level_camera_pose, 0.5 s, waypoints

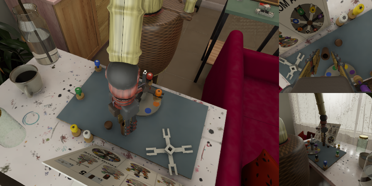R -25 606 300, 0 100 0, -64 0 77, 44. Camera 680, 4 80 59, 100 -5 0
R494651325500600500436500577044

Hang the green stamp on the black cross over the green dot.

R493644326500600500436500577038
